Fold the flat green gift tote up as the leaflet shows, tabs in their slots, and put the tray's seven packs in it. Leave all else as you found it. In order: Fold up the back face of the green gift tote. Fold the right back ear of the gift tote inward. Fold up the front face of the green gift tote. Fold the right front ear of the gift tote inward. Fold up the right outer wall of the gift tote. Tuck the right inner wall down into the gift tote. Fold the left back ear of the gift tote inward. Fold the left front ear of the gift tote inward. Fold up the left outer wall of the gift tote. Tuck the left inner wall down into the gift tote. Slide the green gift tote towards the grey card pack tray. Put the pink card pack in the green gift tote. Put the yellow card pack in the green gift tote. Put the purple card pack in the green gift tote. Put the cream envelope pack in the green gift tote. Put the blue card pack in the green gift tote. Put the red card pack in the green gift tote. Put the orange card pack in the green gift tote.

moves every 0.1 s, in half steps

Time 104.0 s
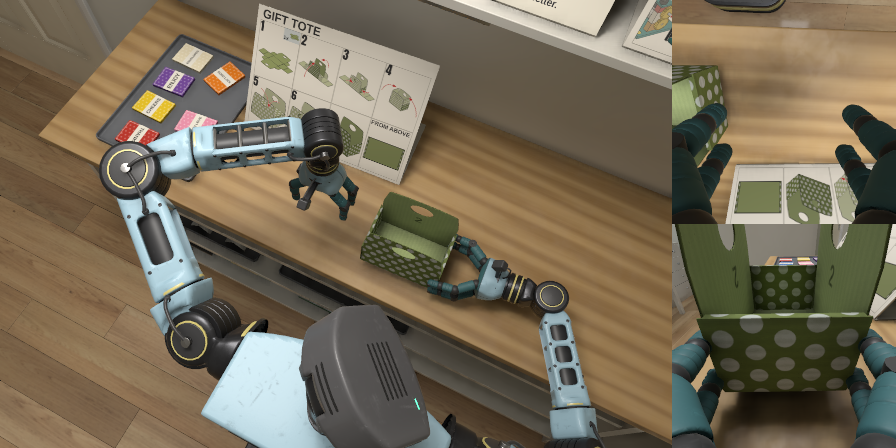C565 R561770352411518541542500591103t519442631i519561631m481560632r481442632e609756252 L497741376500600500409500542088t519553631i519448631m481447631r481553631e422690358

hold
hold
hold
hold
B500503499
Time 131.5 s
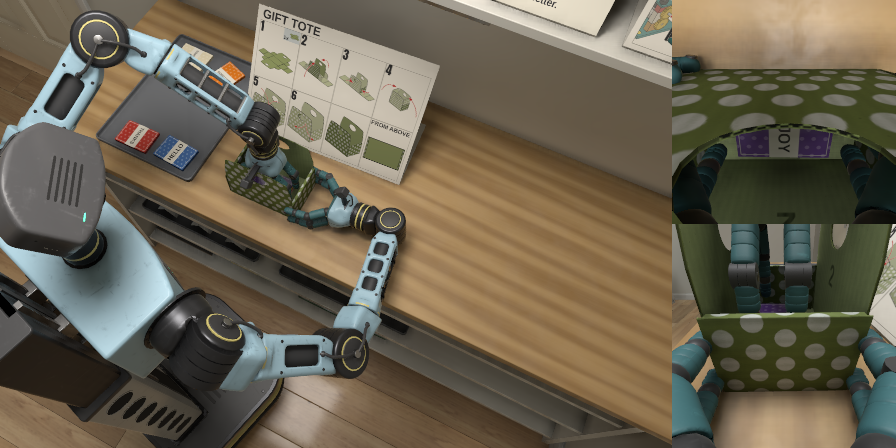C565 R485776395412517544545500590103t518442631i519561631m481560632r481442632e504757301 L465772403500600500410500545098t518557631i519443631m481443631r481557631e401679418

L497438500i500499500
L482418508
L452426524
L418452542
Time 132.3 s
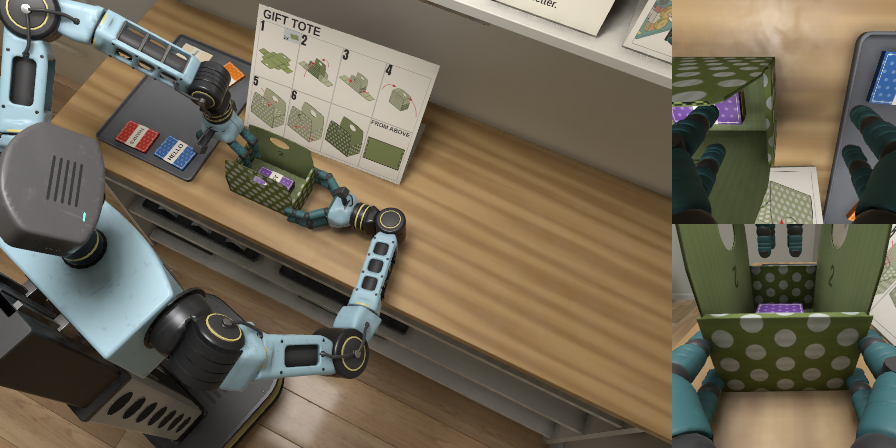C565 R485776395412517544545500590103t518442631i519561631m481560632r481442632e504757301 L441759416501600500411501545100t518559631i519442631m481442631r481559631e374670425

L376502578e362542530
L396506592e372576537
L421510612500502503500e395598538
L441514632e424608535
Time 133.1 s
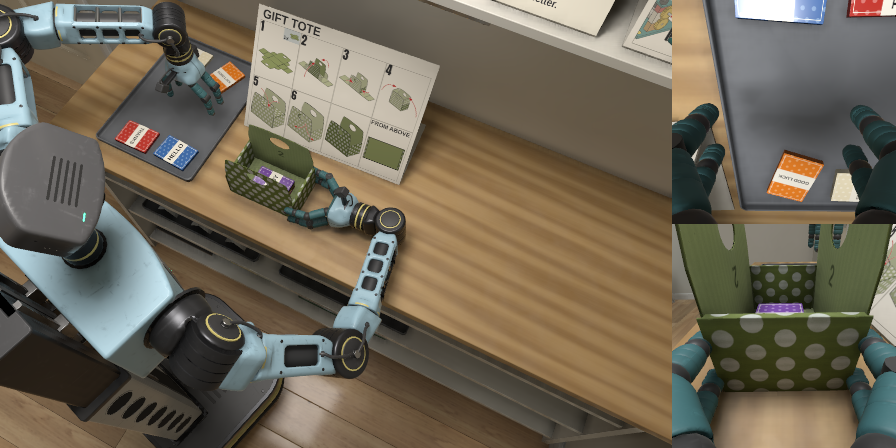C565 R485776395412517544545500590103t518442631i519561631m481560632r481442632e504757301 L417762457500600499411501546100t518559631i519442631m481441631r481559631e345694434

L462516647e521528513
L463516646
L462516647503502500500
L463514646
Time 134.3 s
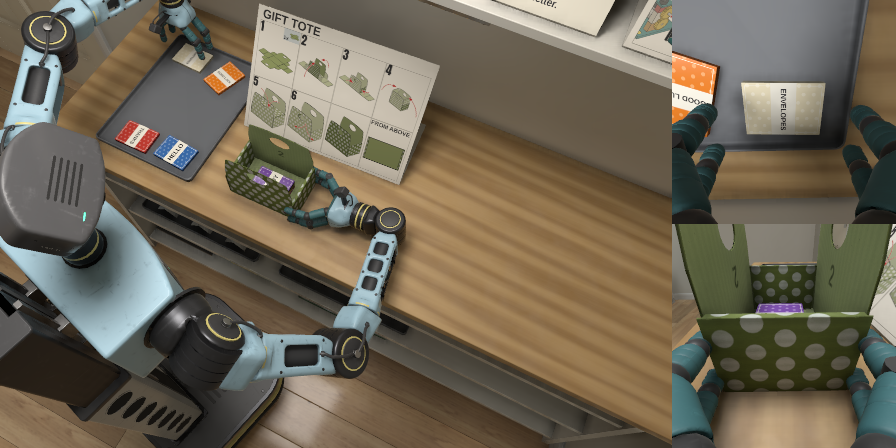C565 R485776395412517544545500590103t518442631i519561631m481560632r481442632e504757301 L407766501500600500412500548101t518559631i519441631m481441631r481559631e363703438

L500562497
L500580497
L500572497
L500548497
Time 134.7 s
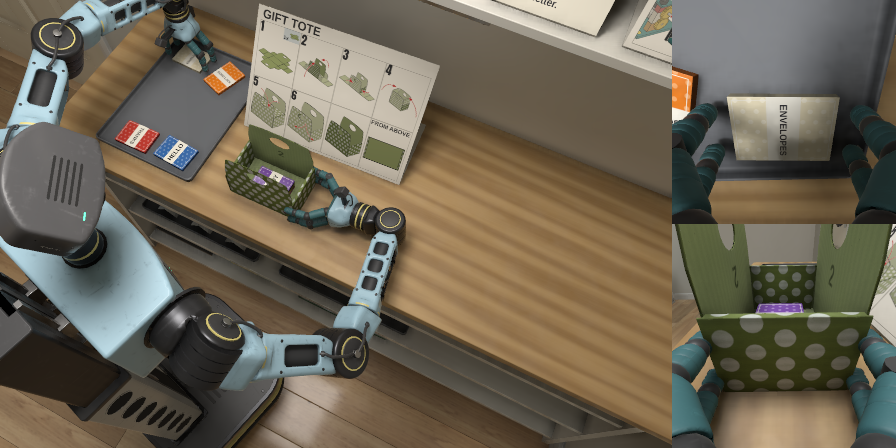C565 R485776395412517544545500590103t518442631i519561631m481560632r481442632e504757301 L407779501500600500412500548101t518559631i519441631m481441631r481559631e365708439

hold
hold
Lt500494500i500506500m500505500r500494500
Li500510500
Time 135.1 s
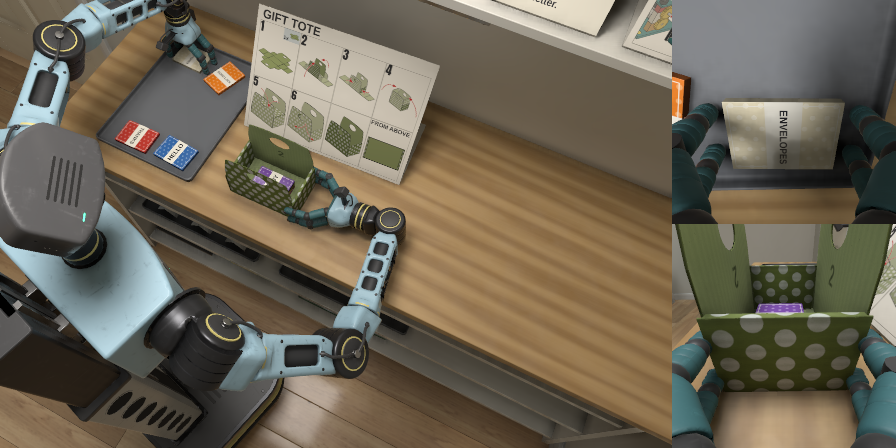C565 R485776395412517544545500590103t518442631i519561631m481560632r481442632e504757301 L407780501500600500412500548098t518557631i519442631m481442631r481558631e365709439

L498502499i500505500m500505500
Lt500494500i500506500m500506500r500494500
Lt500494500i500505500m500506500r500494500
Lt500497501i500502501m500503501r500498501
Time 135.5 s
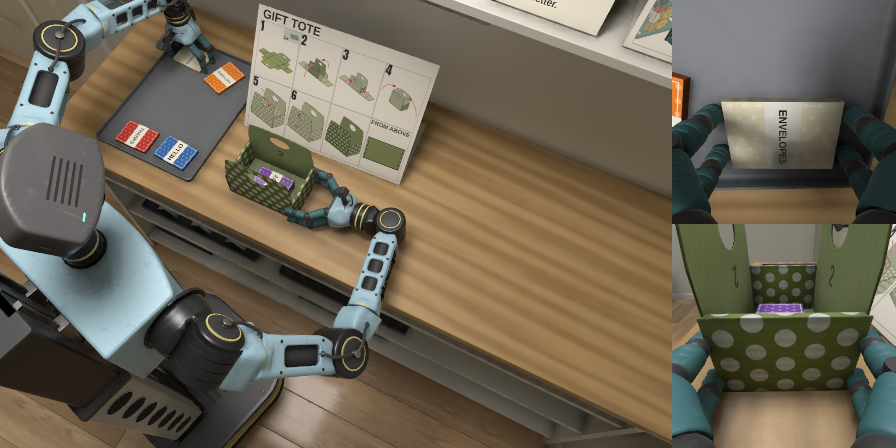C565 R485776395412517544545500590103t518442631i519561631m481560632r481442632e504757301 L407780501500600500412500548089t518552630i519447631m481447631r481553630e365709439

Lt500493501i500510501m500509501r500490501
Lt500489501i500517501m500516501r500483501
L498502499t500485501i500522501m500521501r500478501
hold
Lt500488501i500518501m500518501r500483501
Lt500490501i500516501m500515501r500485501
L498498499t500491501i500515501m500514501r500486501
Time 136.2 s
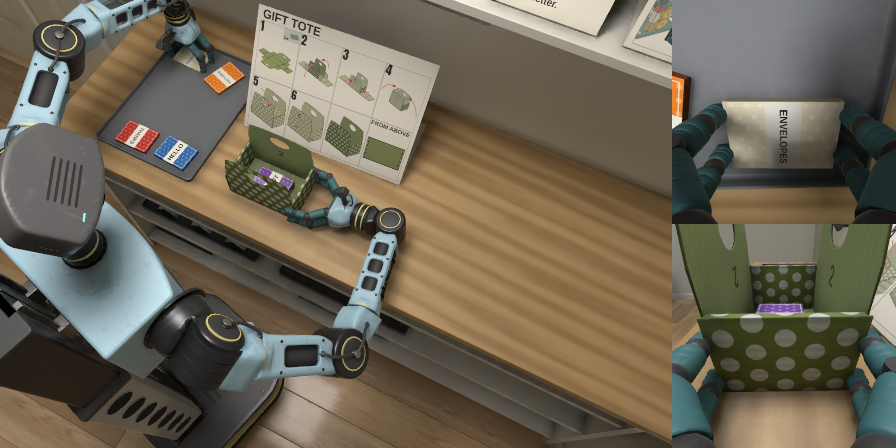C565 R485776395412517544545500590103t518442631i519561631m481560632r481442632e504757301 L407780501500600500412500548084t518549631i519449631m481450631r481550631e365709439

L498478499r500487501
L498452499
L500430497t500490501i500517501m500516501r500485501
Rt500533502i500453501m500461502 L500428497t500489500i500518500m500518500r500483500
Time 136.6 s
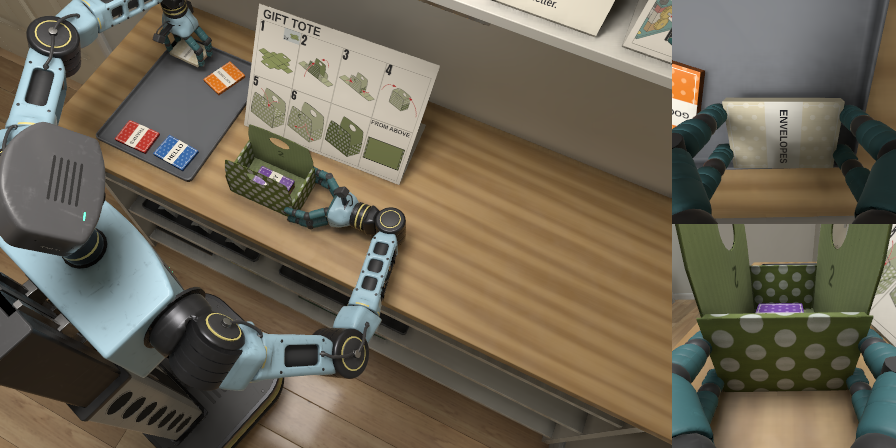C565 R485776395412517544545500590103t518442631i519561631m481560632r481442632e504757301 L407772501500600500412500548084t518550631i519450631m481450631r481550631e364706439

L500448497t500488500i500519500r500482500
L500472497m500519500r500481500
Lm500518500r500482500
Lt500490501i500517501m500516501r500484501
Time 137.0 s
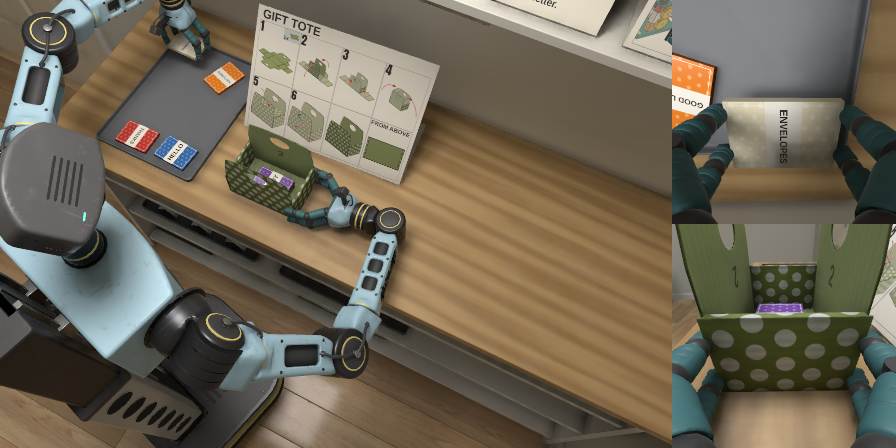C565 R485776395412517544545500590103t519442631i519561631m481560632r481442632e504757301 L407768501500600500412500548084t518550631i519450631m481450631r481550631e363704438

Lt500491501i500515501m500514501r500486501
Lt500492501i500514501m500513501r500487501
L505484476
L514458438t500489501i500516501m500516501r500484501
L523444398t500488500i500518500m500518500r500482500e431458488
L530450369i500519500m500519500e427464484
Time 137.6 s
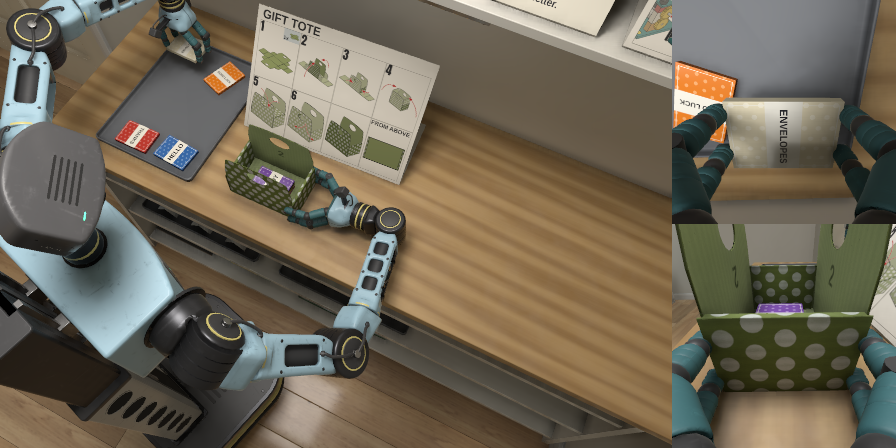C565 R485776395412517544545500590103t519442631i519561631m481560632r481442632e504757301 L409763493500600501412500548084t518549631i519449631m481450631r481550631e356700437

L533470353497498500500t500488500r500482500e438474483
L535486347i500518500m500518500r500483500
L535494345497496500500t500490501i500516501m500515501r500485501
L535498345t500491501i500514501m500514501r500487501
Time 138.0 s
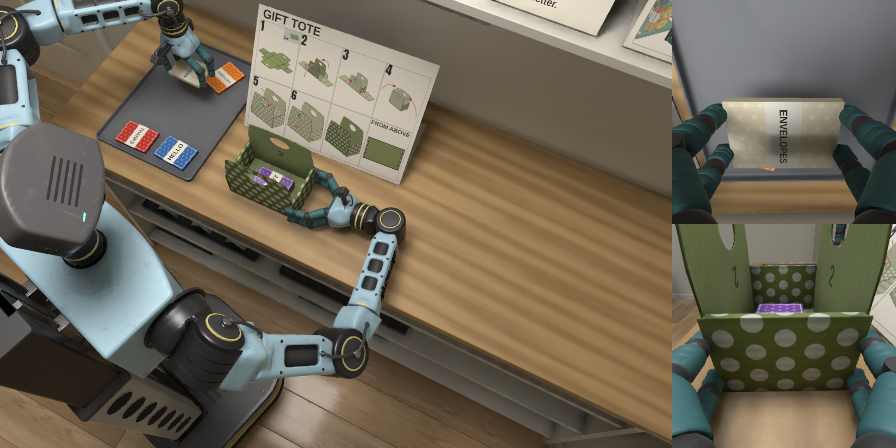C565 R485776395412517544545500590103t519442631i519561631m481560632r481442632e504757301 L415759469500600501412499547083t518549631i519449631m481450631r481550631e346696434

L536498343t500492501i500513501m500512501r500488501
L536500343497498500500m500513501
L538498344t500490501i500516501m500515501r500485501e520480502
L541498347497498500500t500489500i500518500m500517500r500483500e537474503
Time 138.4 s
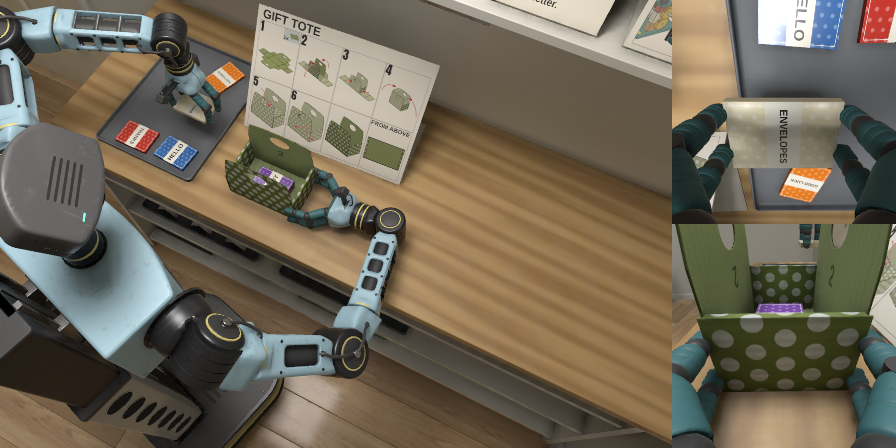C565 R485776395412517544545500590103t519442631i519561631m481560632r481442632e504757301 L421759443500600502411499546084t518550631i519449631m481449631r481550631e345695434

L552498362496498499500t500488500i500519500m500518500r500482500e560468505
L569500385m500519500
L587500409i500518500m500517500r500483500
L603500425497500500500t500490501i500516501m500515501r500486501e623462493
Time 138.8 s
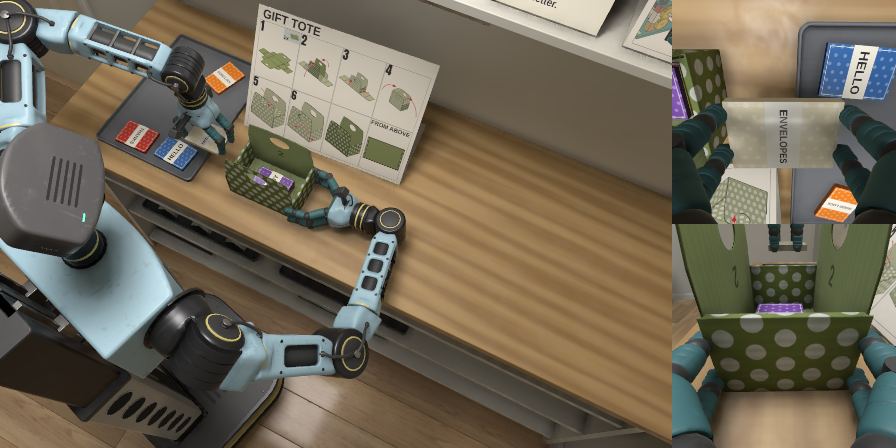C565 R485776395412517544545500590103t519442631i519561631m481560632r481442632e504757301 L432759422500600501411499545083t518549631i519449631m481450631r481550631e358689435

L610500432t500491501i500514501m500513501r500487501e634438471
L613500434t500492501i500513501m500512501r500489501e637426450
L613500434e632434437
L612498436t500490501i500516501m500515501r500486501e625458436
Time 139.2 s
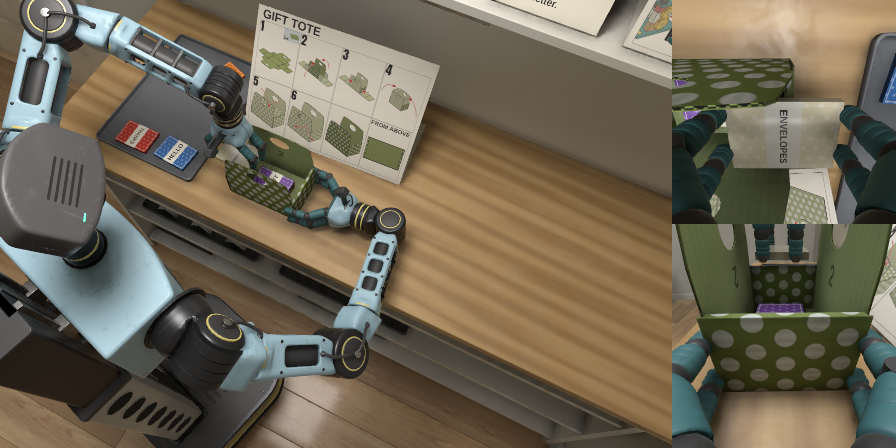C565 R485776395412517544545500590103t519442632i519561631m481560632r481442632e504757301 L450759411499600500411499545084t518550631i519449631m481449631r481550632e381679428

L598510442t500489500i500518500m500517500r500484500e607482445
L572532457t500488500i500519500m500518500r500482500e584498456
L542556473e562510469
L520576486t500489501i500518501m500517501r500484500e547516480
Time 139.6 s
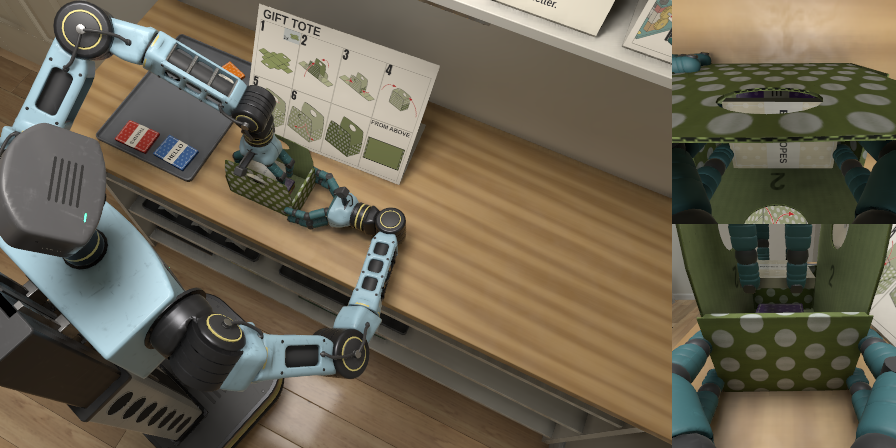C565 R485776395412517544545500590103t519442632i519561631m481560632r481442632e504757301 L464763403499600500411499545083t518549631i519450631m481450631r481550631e397677420

L507570495t500495501i500509501m500509501r500492501e533516489
L501546498t500501500i500500499m500501500r500501500
Lt500502500i500498500m500498500r500502500
Lt500504500i500496500m500496500r500504500
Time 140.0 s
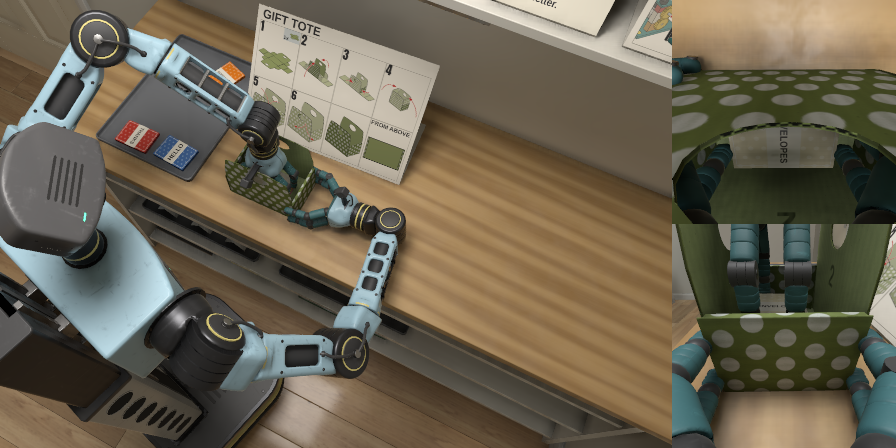C565 R485776395412517544545500590103t519442632i519561631m481560632r481442632e504757301 L465772403499600500411500545087t518551631i519448631m481448631r481551631e401679418

Lt500508500i500492500m500492500r500508500
Li500494500
Lt500504500i500497500m500496500r500504500
hold
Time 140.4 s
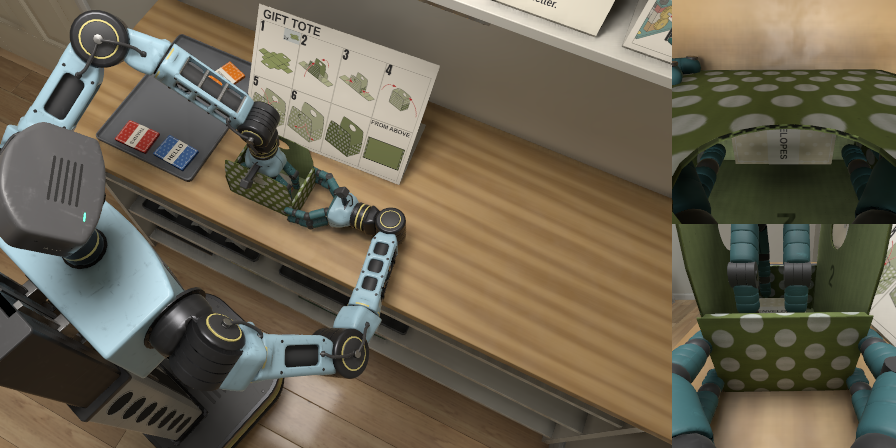C565 R485776395412517544545500590103t519442632i519561631m481560632r481442632e504757301 L465772403500600500411500545100t518558631i519442631m481441631r481559631e401679418

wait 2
L497476500
L497434500
L477414511
L442426529
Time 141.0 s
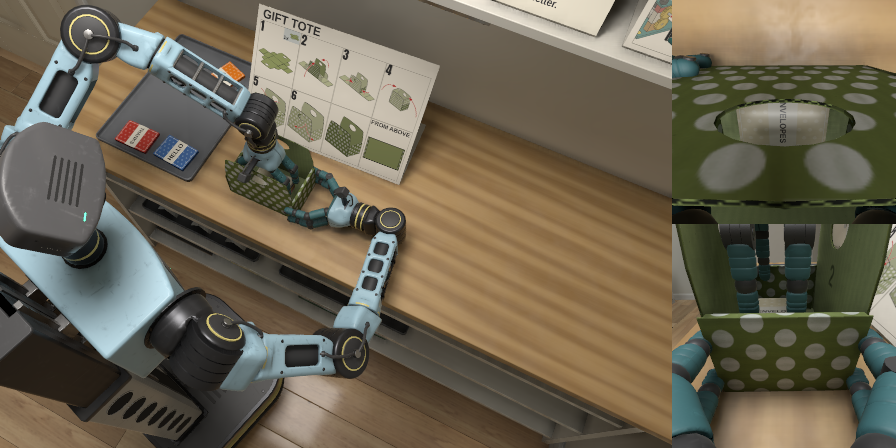C565 R485776395412517544545500590103t519442632i519561631m481560632r481442632e504757301 L465764403500600500411500545100t518558631i519442631m481441631r481558631e398675418

L401456552t500499500i500501500m500501500r500499500
L374480568
L360492574t500497501i500505501m500504501r500497501
L353498576t500499500i500501500m500501500r500499500
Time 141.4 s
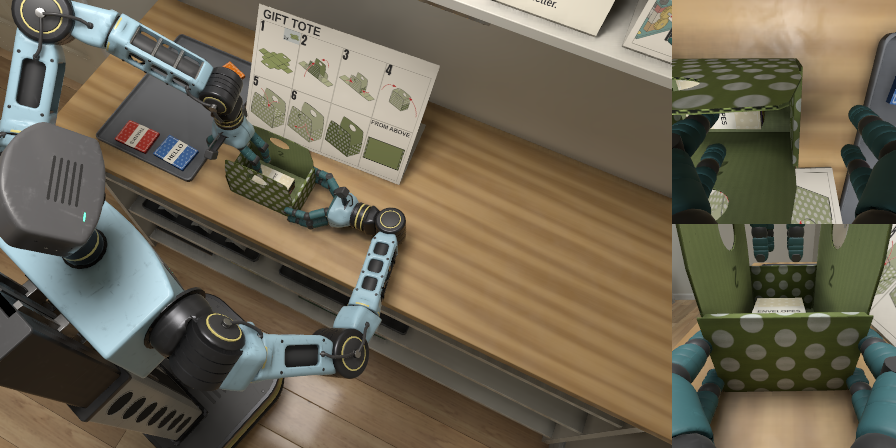C565 R485776395412517544545500590103t519442632i519561631m481560632r481442632e504757301 L446759413501600500411501545098t518557631i519443631m481442631r481557632e377671424

L352506569t500498501i500504501m500504501r500497501e341540533
L349516560500504503500t500495500i500509501m500509501r500492501e330584537
L347530544500508503500t500499500i500503500m500502500r500499500e323626529
L346544530500512503500t500495501i500508501m500507501r500494501e323654508
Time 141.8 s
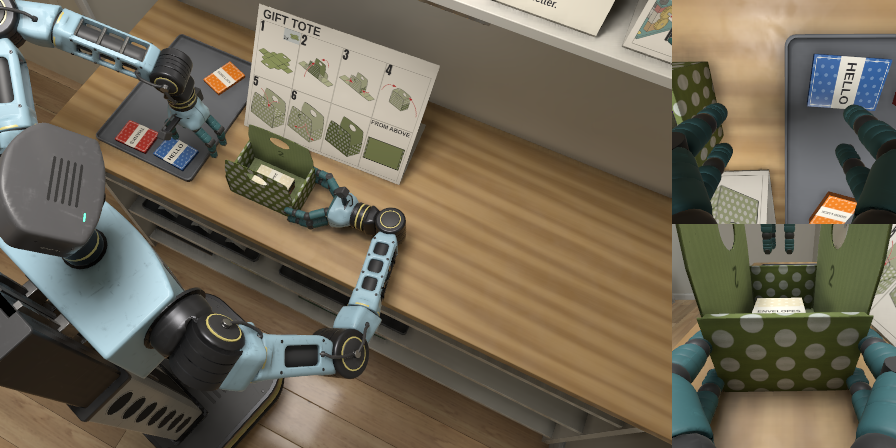C565 R485776395412517544545500590103t519442632i519561631m481560632r481442632e504757301 L421761424502600499412502547087t518553632i519449632m481449632r481552632e348682430

L374544517502512504500t500502499i500495499m500496499r500503498e356638488
L421530508r500503499
Lt500503499
hold
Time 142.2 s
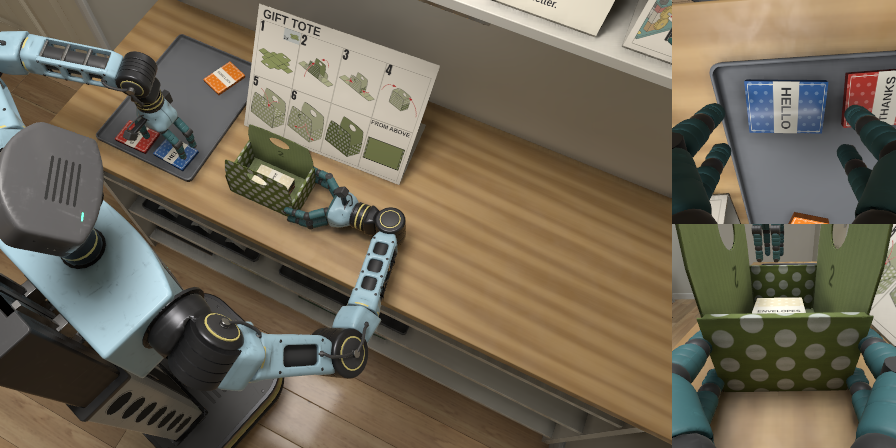C565 R485776395412517544545500589103t519442632i519561631m481560632r481442632e504757301 L405766427501600500414501551092t518555631i519446631m481446631r481555631e329700428

L497500497
hold
hold
hold
hold
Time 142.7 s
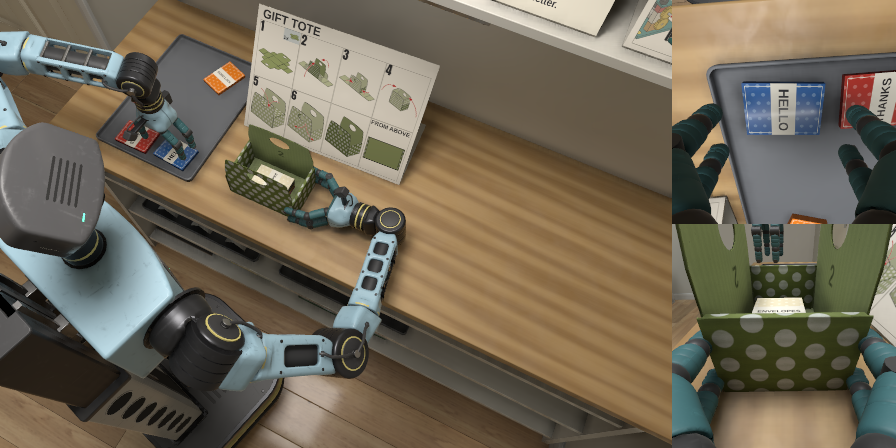C565 R485776395412517544545500590103t519442632i519561631m481560632r481442632e504757301 L405766426500600500414500551094t518555631i519445631m481445631r481555631e329700428

L501528498t500501500i500499500m500499500r500501500
L503558500e509524511
L502578501e515534513
L500576500t500495500i500505500m500505500r500496500e509538511
